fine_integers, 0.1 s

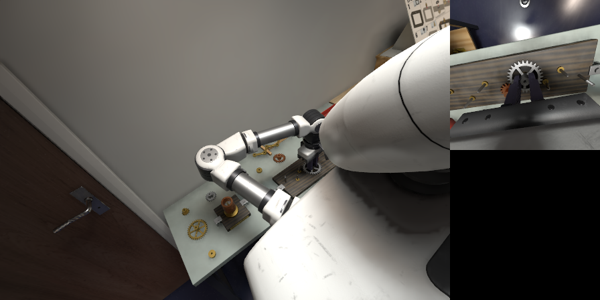R 491 -258 48, -1 0 -100, 2 100 0, 17. Base. Camera 148 202 746, 68 -26 -68, -56 -79 -26
49143,-25837,4797,-331,-31361,-18,1694,0,0,0

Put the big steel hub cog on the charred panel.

49143,-25835,4237,-326,-31364,18,19,0,1,-1
